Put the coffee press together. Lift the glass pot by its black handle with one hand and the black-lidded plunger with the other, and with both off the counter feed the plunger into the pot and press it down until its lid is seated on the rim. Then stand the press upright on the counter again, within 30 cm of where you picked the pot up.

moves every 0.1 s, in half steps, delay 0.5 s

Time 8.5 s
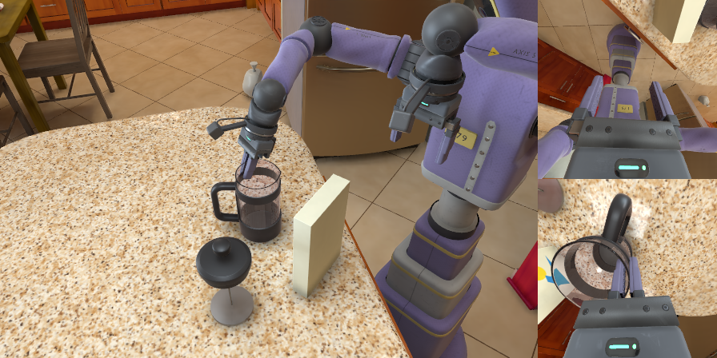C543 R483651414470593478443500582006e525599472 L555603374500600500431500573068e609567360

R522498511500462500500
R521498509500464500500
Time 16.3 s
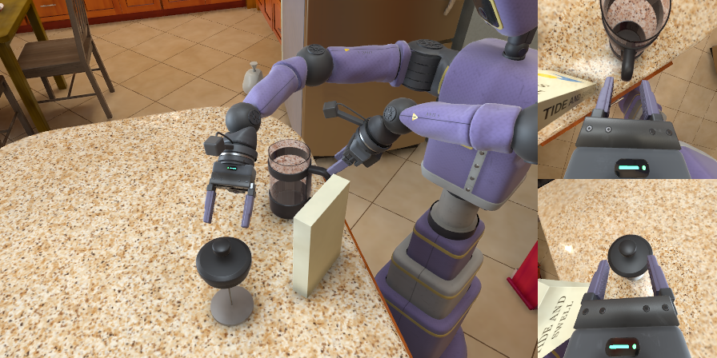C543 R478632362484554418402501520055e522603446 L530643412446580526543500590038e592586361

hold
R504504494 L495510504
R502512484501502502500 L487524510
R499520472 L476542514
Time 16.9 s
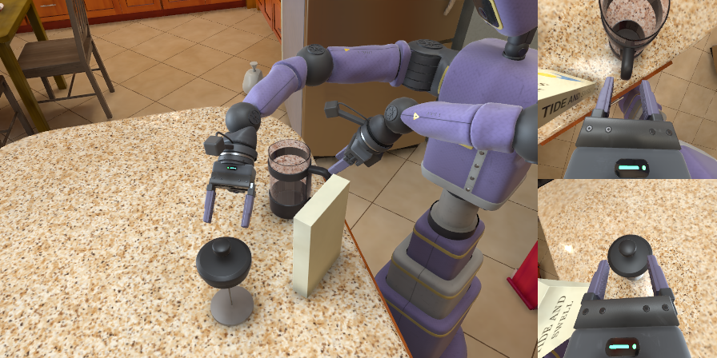C543 R478632362484554418402501520055e522603446 L531642412446580526543500590038e592585361

R500520470 L472548516e474536532
R504514479 L482534514e479530528
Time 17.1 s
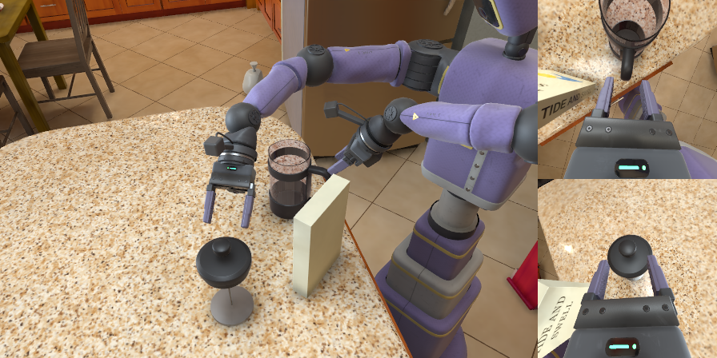C543 R478632362484554418402501520055e522603445 L530643412446580526543500590038e591586361

R508508488 L490520508
L497510503
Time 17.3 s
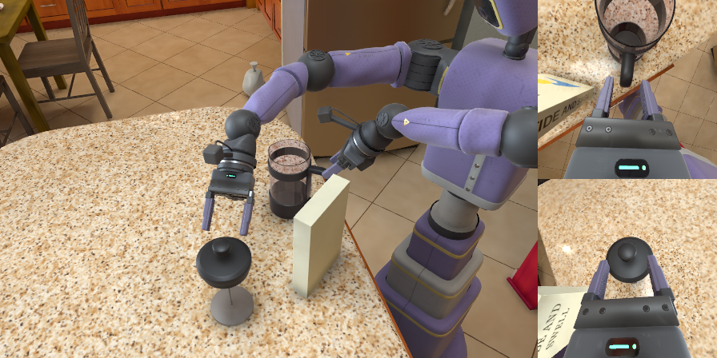C543 R477634359483554418402500520055e522605441 L527648413446581526543500590038e588590363

hold
R511498506
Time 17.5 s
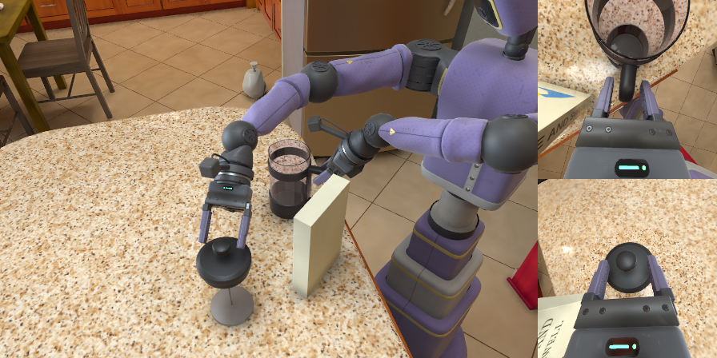C543 R476637354483555418402500520055e524607434 L522654415447581526543500590038e585595366

R511498506500500500460 L504498500498500501462
R510498504500500500460
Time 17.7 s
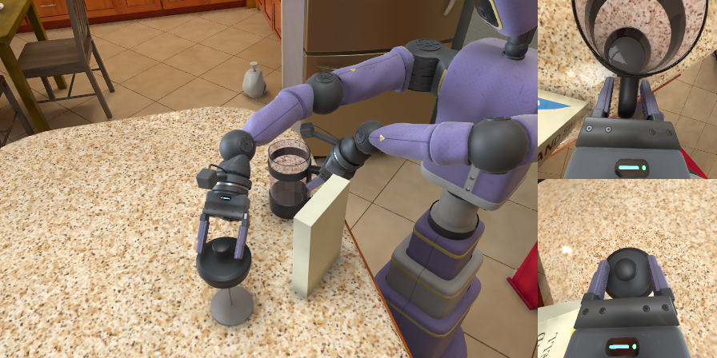C543 R475639351483555418402500520055e527609428 L519658417447581526543500590038e583597370

R510498504501500502460 L504500500
R512498504501500502462
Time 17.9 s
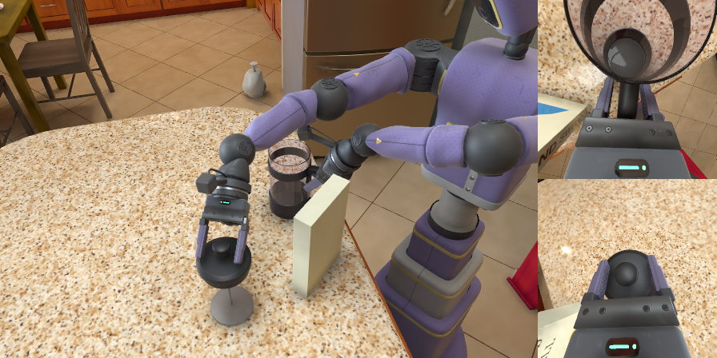C543 R475640350483555418402500520055e528610425 L519660417446580526543500590038e582599370

hold
hold
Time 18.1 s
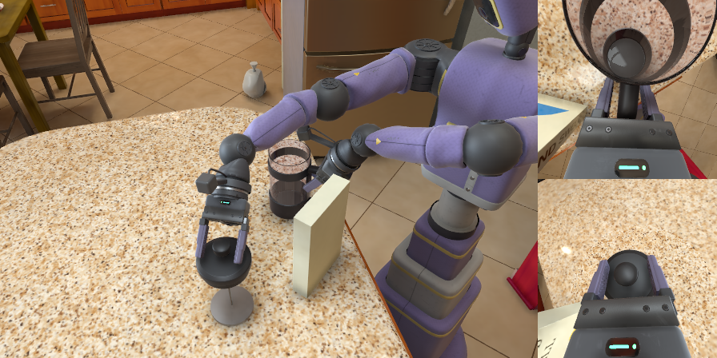C543 R475640350483554418402500520055e528610425 L518660417446580526543500590038e582599370

hold
hold
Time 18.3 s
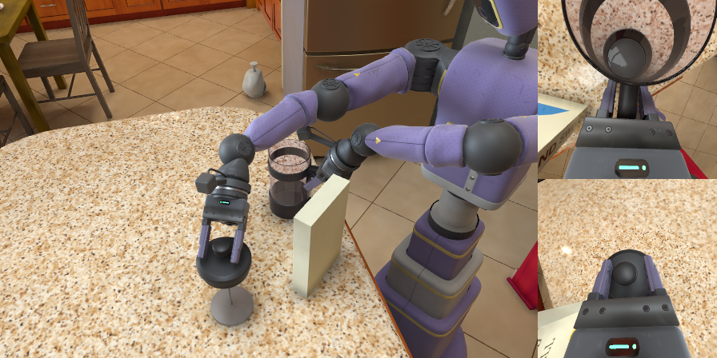C543 R475640350483555418402500520038e529610424 L518660417446581525543501590022e582599371

hold
R509484507 L504490500
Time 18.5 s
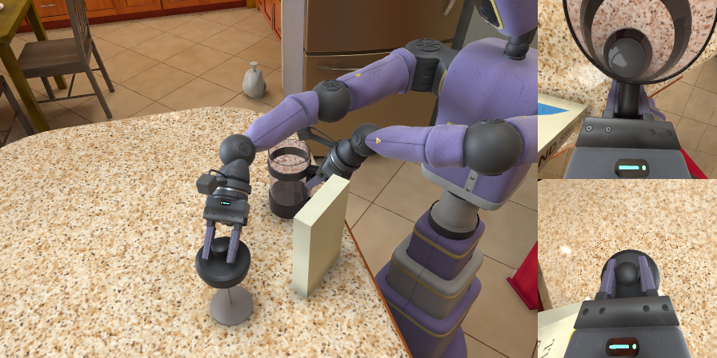C543 R475640350483555418402499520030e529610424 L518660417446581525543501590019e582599371

R509468511499502498500 L506480500
R512446523500504496500 L508468499499498498500
R513426538501506491500 L510462498498498496500
R512418551500508489500 L511464500498498494500
R508416557501508487500 L512470497497498493500
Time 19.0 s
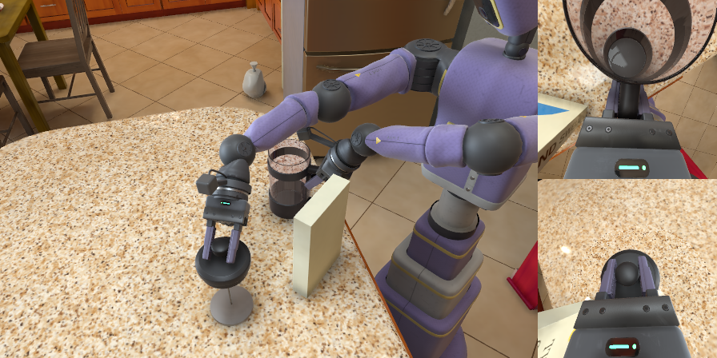C543 R475640350483555418402499520030e529610424 L518660417446581525543501590019e582599371

R506416562500510485500 L511474495497498493500
R506418562500512485500e502456536 L510478494499496492500
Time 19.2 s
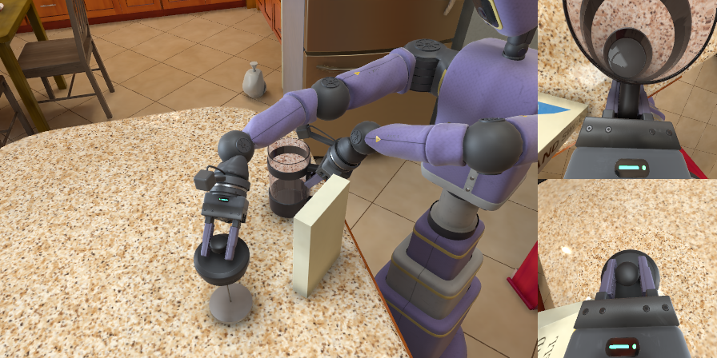C543 R474637351483555418402500521030e528609425 L518658417447581525543500590019e582598370

R507422564499510483500 L510482494496496491500
R506422567499510483500 L513484495496496491500
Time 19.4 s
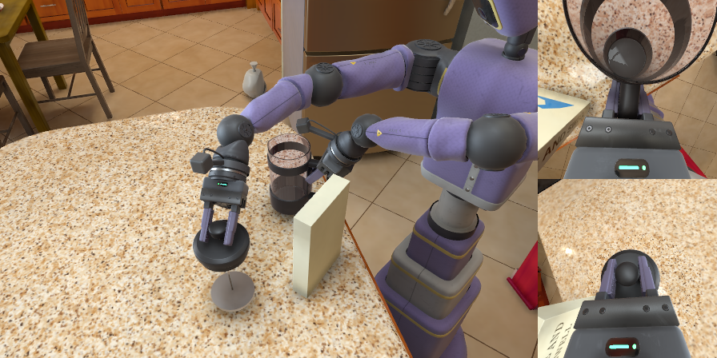C543 R475630354483556419403504523030e525604432 L519654417448582524542500591019e583595370

R503426570499512483500 L513484495496496491500
R505430574499512481500 L512484493496498491500
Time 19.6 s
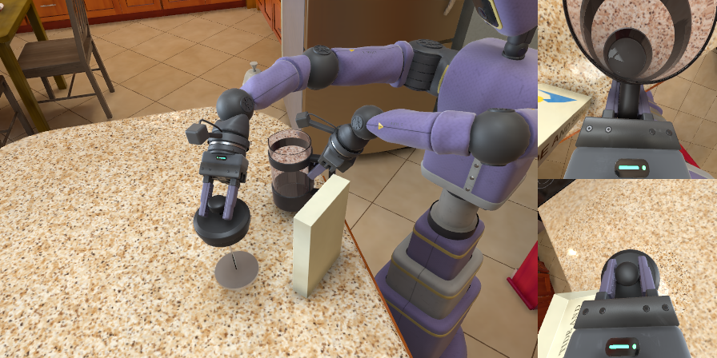C543 R475621360483557420404508526030e524598439 L520651417451585522541500591019e583594370

R506436578498512479500 L511484491497498488500
R508442581498512479500 L511484491497496488500
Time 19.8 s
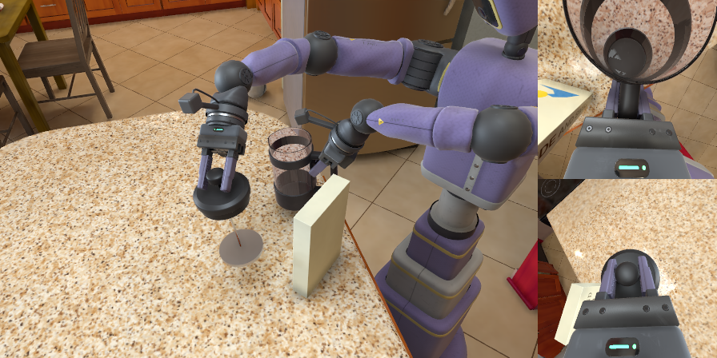C543 R475612367483558420406514531030e524593444 L521649416454587521540499592019e584593371

R508454588497512477500 L511484489495496487500
R510468593495514476500 L509486485495496487500
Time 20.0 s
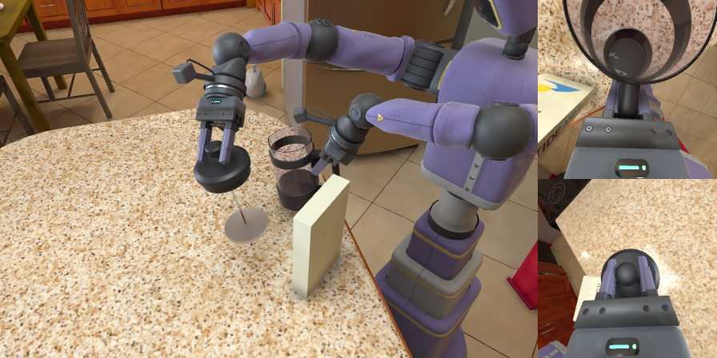C543 R475604374484559421408521535030e524589448 L522648415458589518539500592019e584592371

R513486594493514477500 L507486486497496486500
R516500591493512479500e507510558 L507488486497496486500
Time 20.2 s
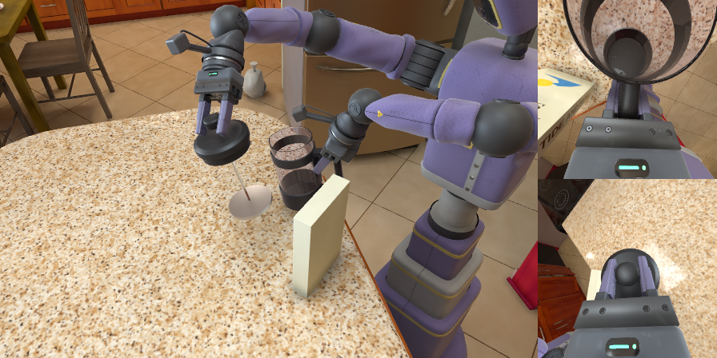C543 R474596383484560422412527539030e525586452 L522646415462591516538499593019e584591372

R519514572494510481500 L508490488495496489500
R520526548496508484500 L507492491497496493500
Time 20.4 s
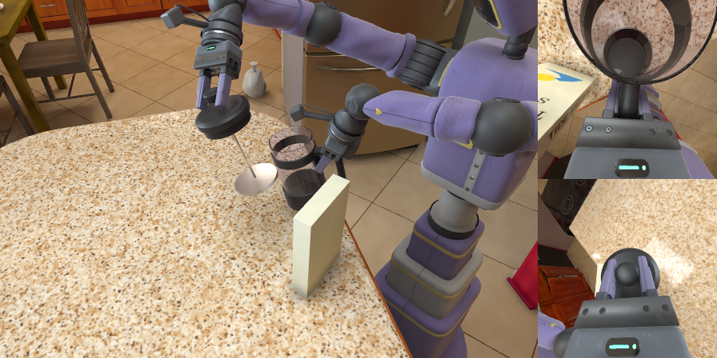C543 R474590392485561422416534543030e526584455 L523645413466593515537498593019e583591372

R519526525498504490500 L507494495498498496500
R516518508498502494500
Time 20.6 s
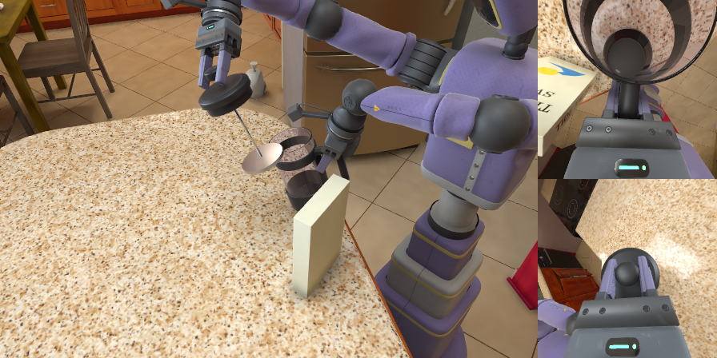C543 R474586402487561422422543546030e527583460 L524643412472595512535499594019e583590373

L506498498500500500500
hold
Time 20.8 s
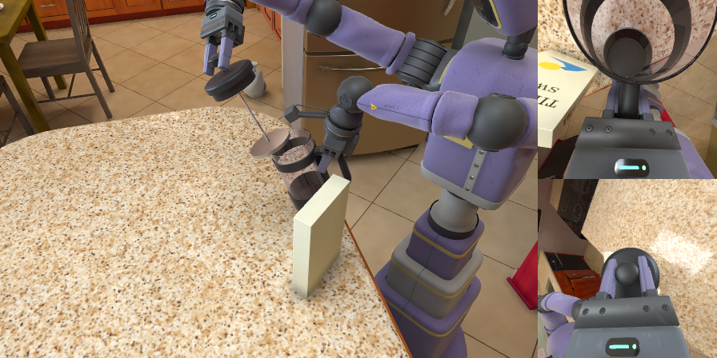C543 R475586412488560421428550549030e528585467 L524642411477597510534498594019e583591375

L504496500
hold
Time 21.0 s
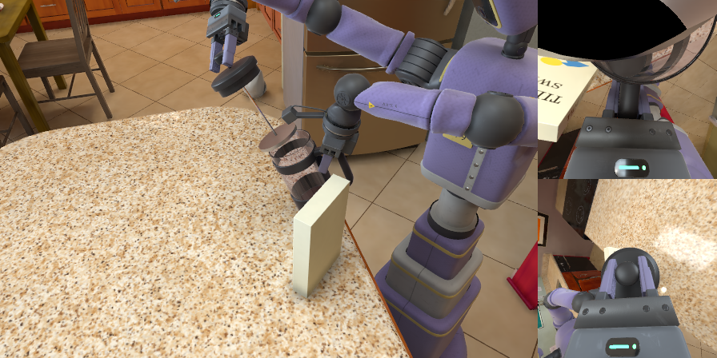C543 R477589418489559420433555550030e529588474 L524642410481598509532498595019e582591376

R507498501500498500500
R506498500498492501500
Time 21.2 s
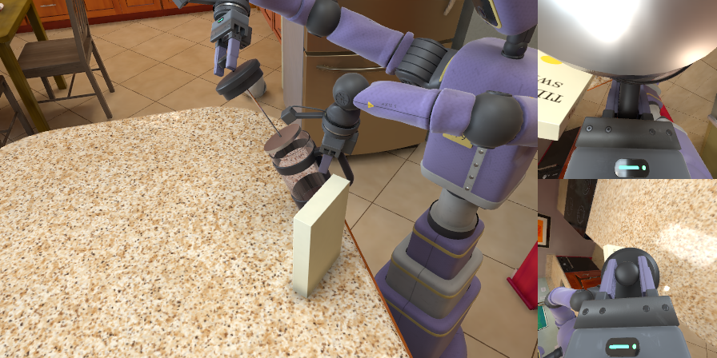C543 R478592419489558420435557550030e529590477 L525642409482598508532498595019e582591376

R506498498494486500500
R507500497490478502500
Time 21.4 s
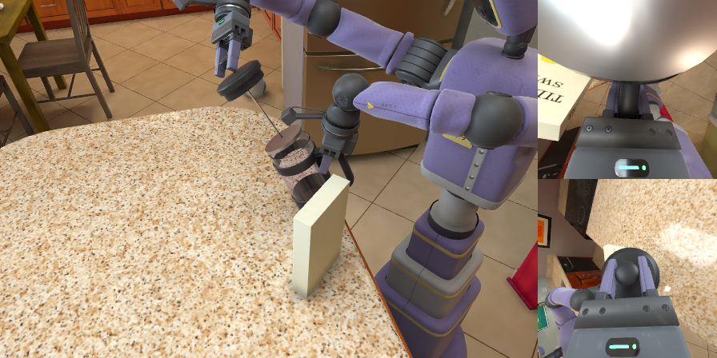C543 R478592419489558420435557550030e529590477 L525642409482598508532498595019e582591376

R508498499488472503500
R508498499490476502500
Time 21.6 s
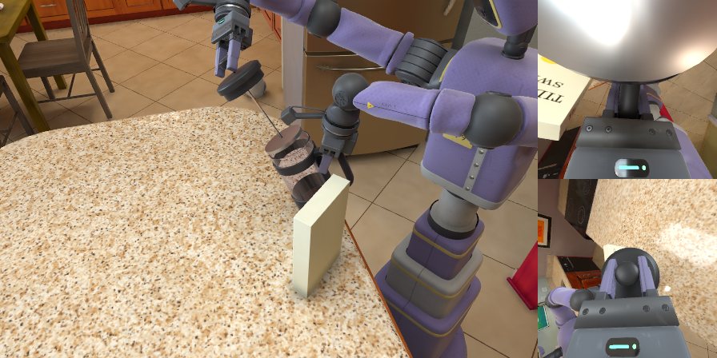C543 R478592419489558420435557550030e529590477 L525642409482598508532498595019e582591376

R510498498492484501500
R513500499496492502500
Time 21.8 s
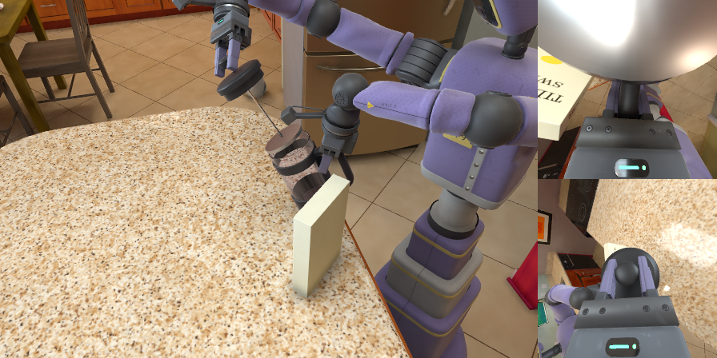C543 R478592419493557418433558547030e529590476 L525642409482598508532498595019e582591376

hold
R509500501
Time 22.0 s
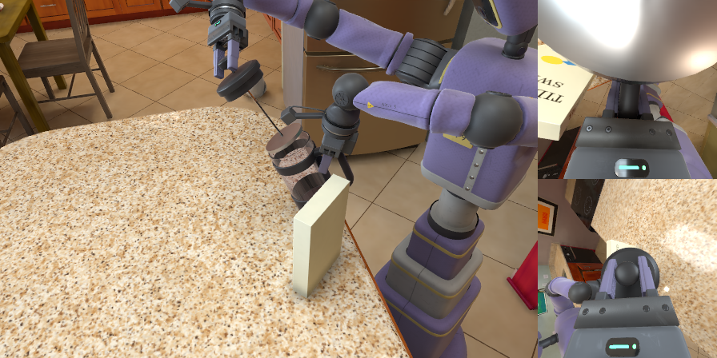C543 R478592418500554416429559538030e528590474 L525642409482598508532498595019e582591376

hold
hold
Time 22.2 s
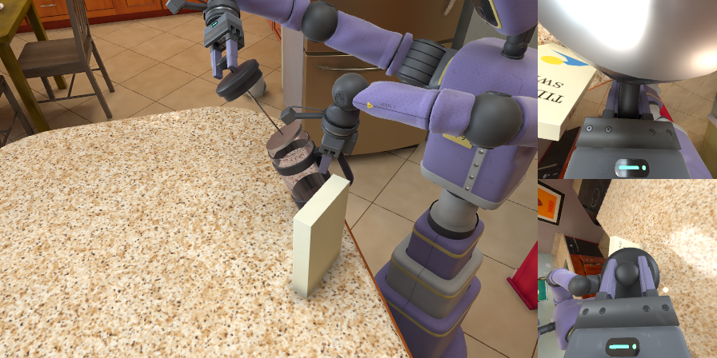C543 R478592418507551414425560529030e527589469 L524642409482598508532498595019e582591376

hold
R511498500
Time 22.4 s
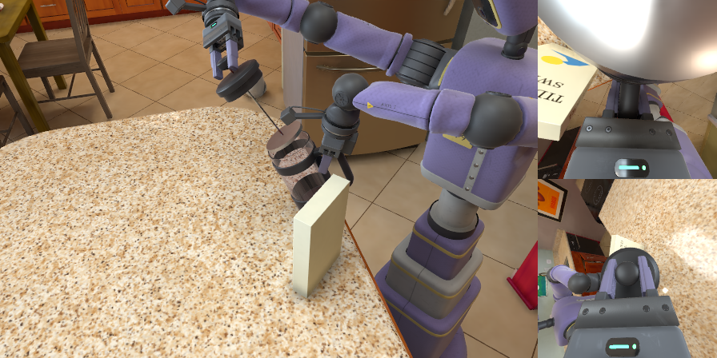C543 R478592418509550414424559527030e526589468 L525642409482598508532498595019e582591376

R513500499
R514506498499500498500
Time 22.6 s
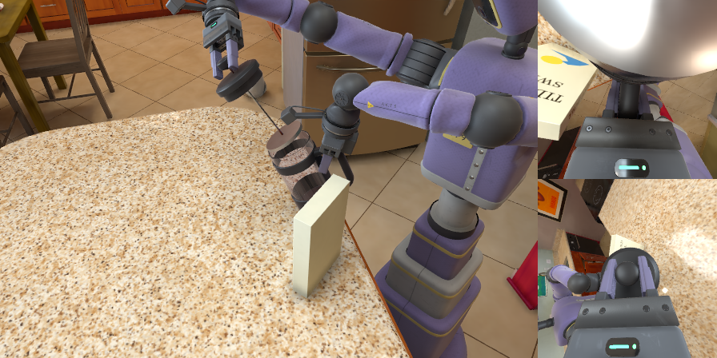C543 R478592418509550414424559527030e526589467 L525642409482598508532498595019e582591376

R517510499
R517516499
R516518498 L506498500501500502500
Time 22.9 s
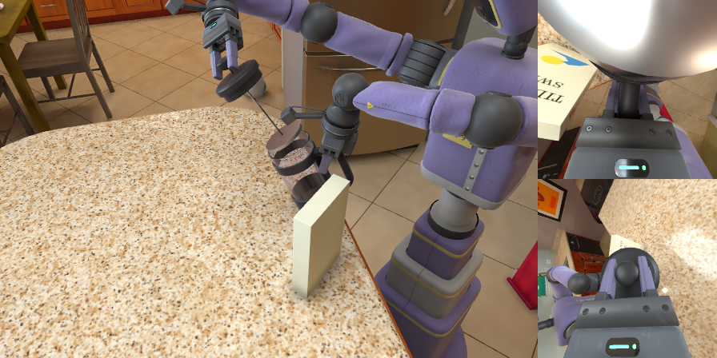C543 R478592418509550414424559527030e526589467 L525642409482598508532498595019e582591376

R516516498
R516516498 L504496498501500502500
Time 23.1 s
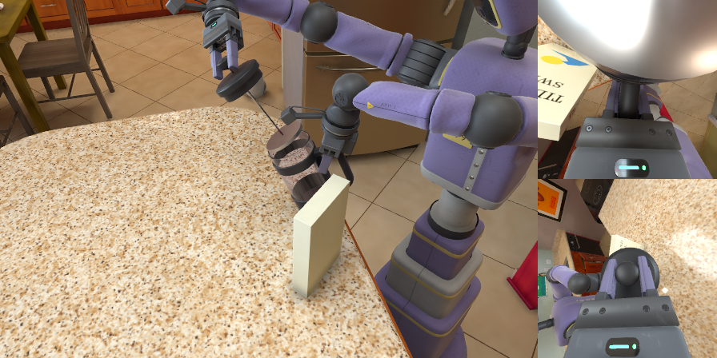C543 R478592418508550414424559527030e526589468 L525642409482598508532498595019e582591376

R518522497 L504496500502500504500
R520526496
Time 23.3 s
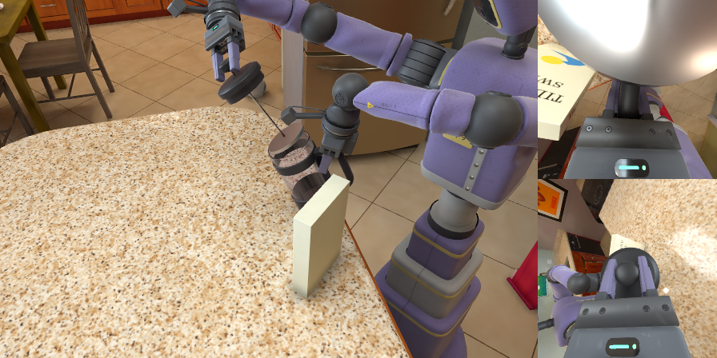C543 R479593418509550414425560527030e527591470 L525642409482598508532498595019e582591376

R520522496500498500500 L501490502
R518516497
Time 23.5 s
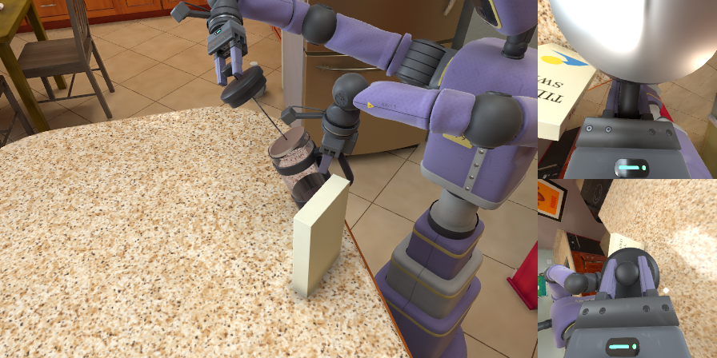C543 R480595418509550414425560527030e527593473 L525642409482598508532498595019e582591376

R514508497
hold
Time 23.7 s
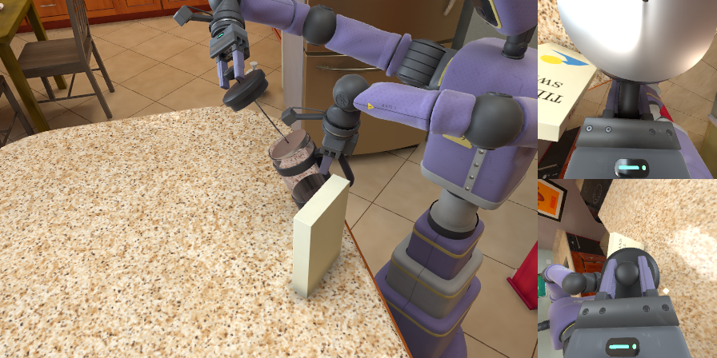C543 R481597418508550414425560527030e527594475 L525642409482598508532498595019e582591376

hold
hold
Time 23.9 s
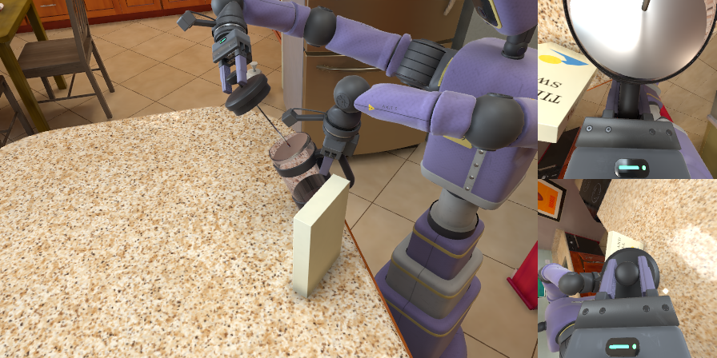C543 R482599417508550414424560527030e528596477 L525643409482598509532497595019e582591375

R517514493503498501500
R528528489504498505500
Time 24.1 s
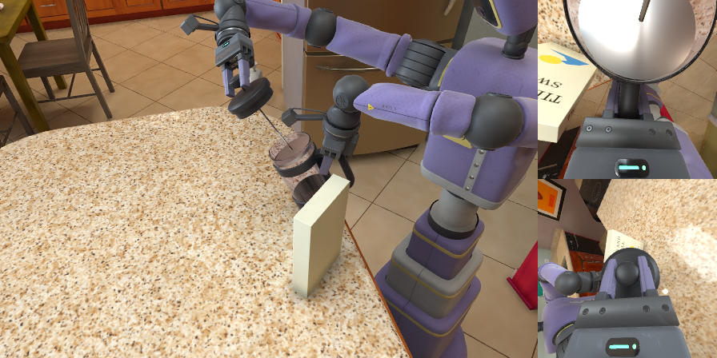C543 R483601417508549413424559527030e529597479 L525642409482598508532498595019e582591376

R538534487506498508500
R547536487507498512500
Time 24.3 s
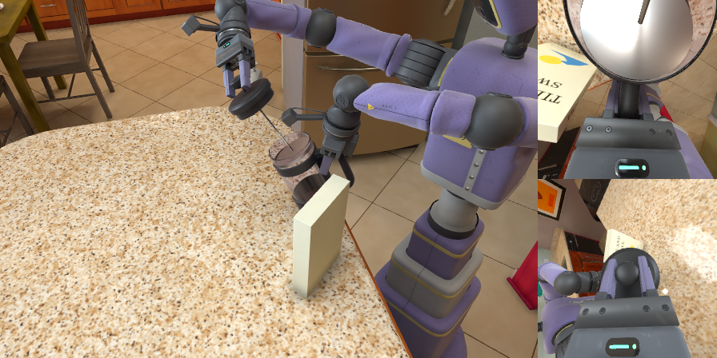C543 R483601417508549414424559527030e529597479 L525642409482598508532498595019e582591375

R553540487506498515500
R554542484506498515500
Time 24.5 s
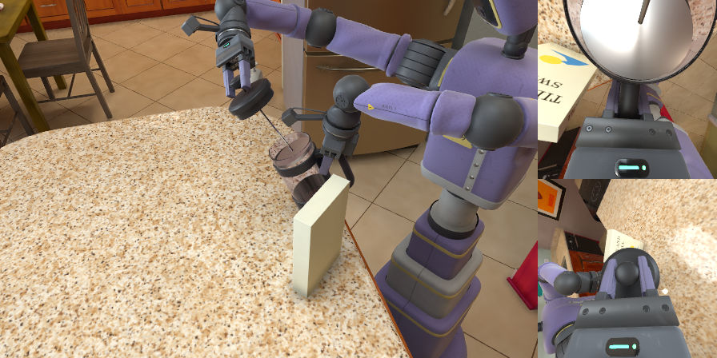C543 R483601417508550414424559527030e529597479 L525642409482598508532498595019e582591375

R550542486505498513500
R543540489506498508500
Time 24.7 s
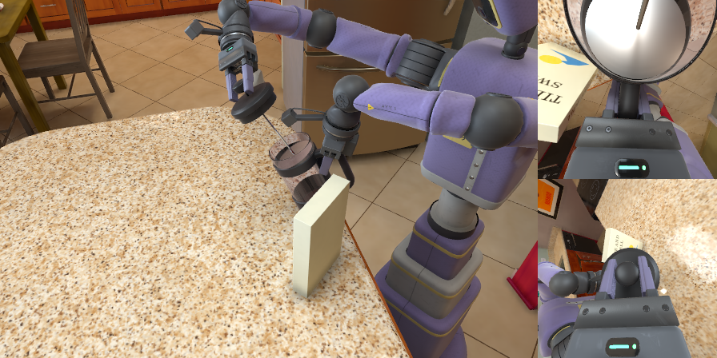C543 R485604416508551414423557527030e529599481 L525643409482598508532498595019e582591376

R529534492
R520528496
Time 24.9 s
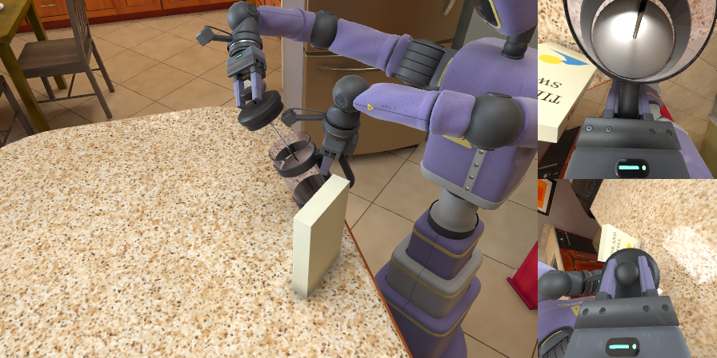C543 R489607415505553415420552528030e531601485 L525643409483598508532498595019e582591376

R514518498501500497500
hold
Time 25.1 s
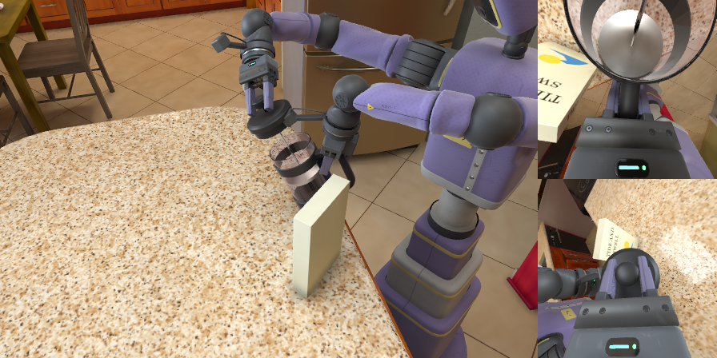C543 R494611413501555416416546529030e534604489 L525643409483598508532498595019e582591376

hold
hold
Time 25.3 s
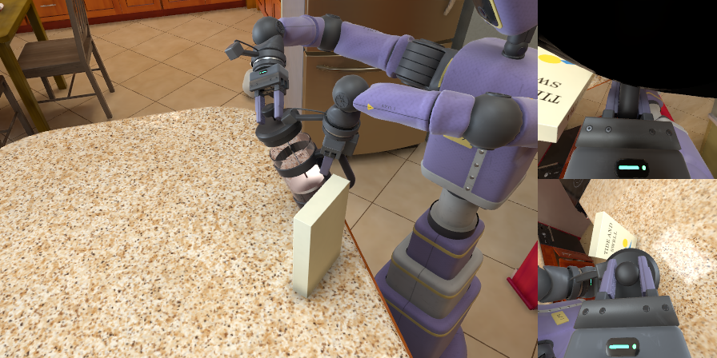C543 R498615412499556417414542529030e535606491 L525643409483598508532498595019e582591376

R504508500498500494500 L500490500
R502514504497500493500
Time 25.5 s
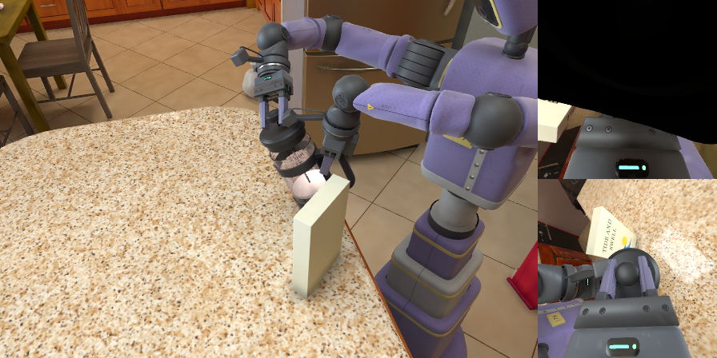C543 R500618412499556417414542529030e536606492 L525643409483598508532498595019e582591376

R506516504498502494500
R513518499
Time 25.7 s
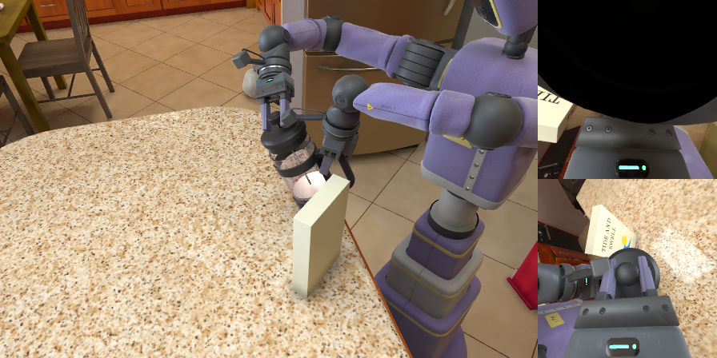C543 R500618412499556417414542530030e536607492 L525643409483598508532498595019e582591376

R516522496
R517524495501498497500
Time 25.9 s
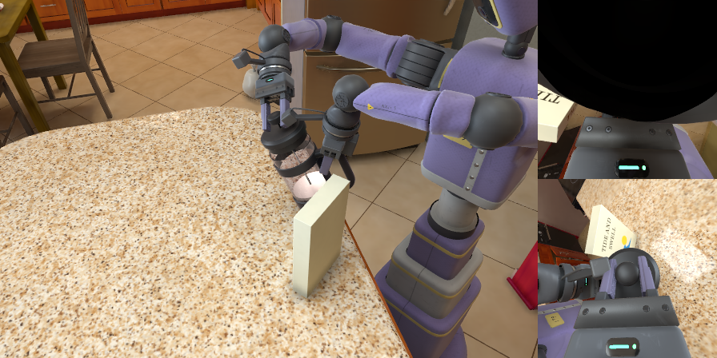C543 R500619412499556417414542529030e536607492 L525643409483598508532498595019e582591376

R518526497
R516524498
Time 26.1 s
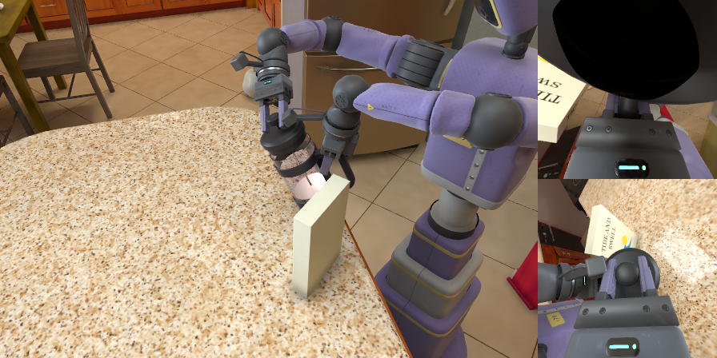C543 R499620412500555416415545529030e536607492 L525643409483598508532498595019e582591376

R514520497 L498488501502498510500
R512516497
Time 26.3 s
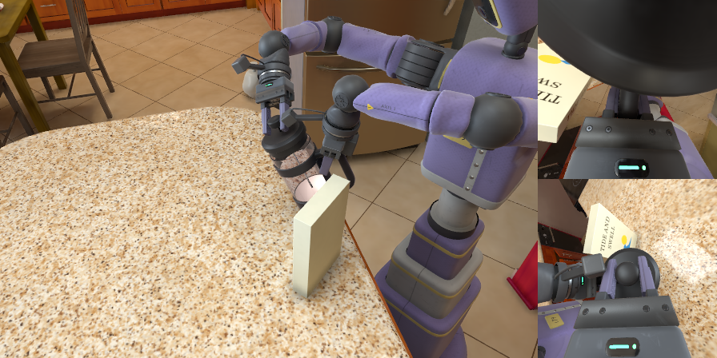C543 R500622412499554416415544529030e537608493 L525643409483598508532498595019e582591376

R510512498
L498486501505500511500
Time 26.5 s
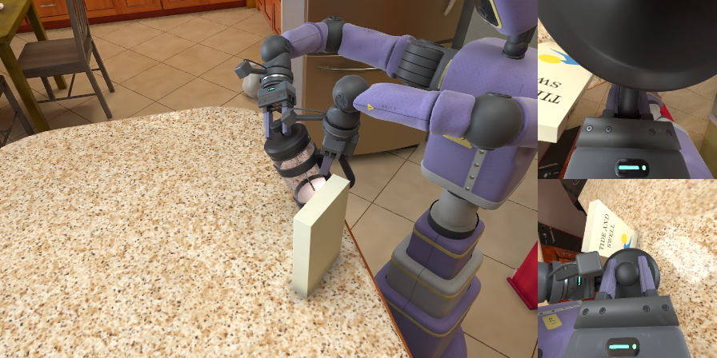C543 R501624412500554416415545529030e538608494 L525643409483598508532498595019e582591376

hold
L496484502
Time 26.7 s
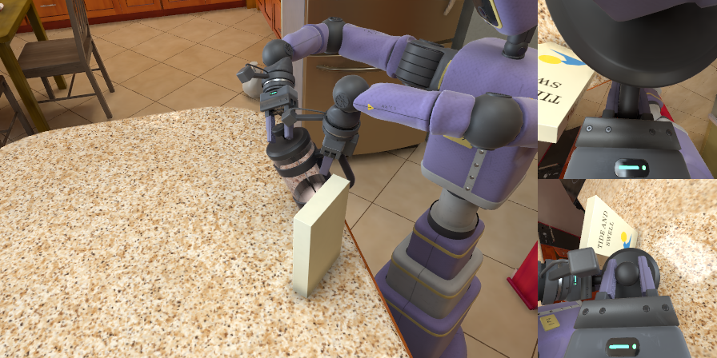C543 R502626412500554416415545529030e538609494 L525643409483598508532498595019e582591376

Le501492502
hold
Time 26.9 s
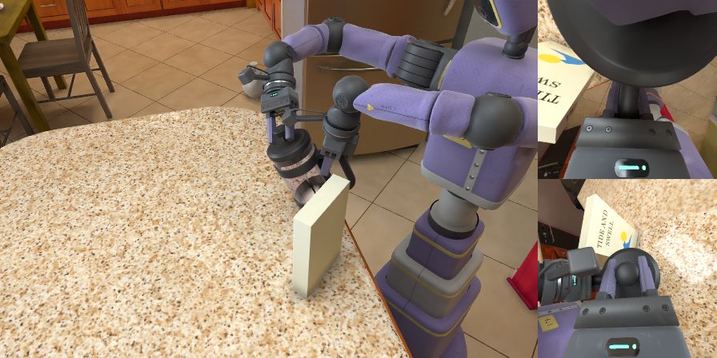C543 R502627411500554416416545529030e538609494 L525643409483598507532498595019e582591376

hold
R508506499502500499510 L498486501503500507500
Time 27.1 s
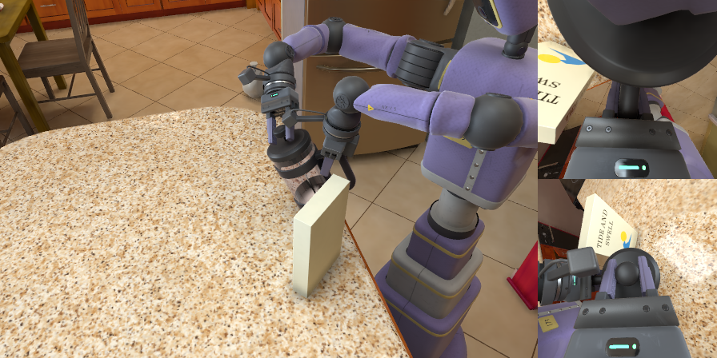C543 R503627411500554416416545529030e538609494 L525643409483598508532498595019e582591376

R508504499502500499514 L500490500502500506500
R508504499 L500490500502498504500
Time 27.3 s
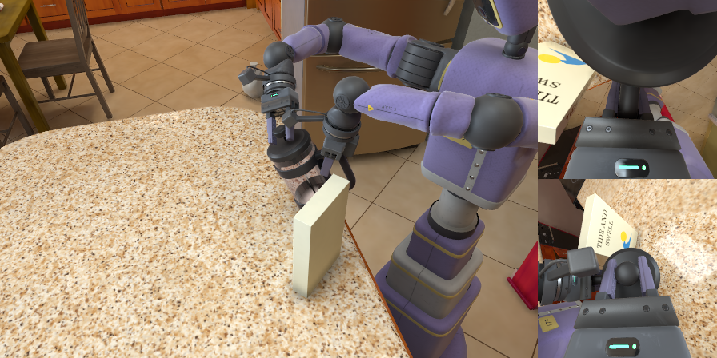C543 R503627411500554416416545529030e538609494 L525643409483598508532498595019e582591376

hold
hold
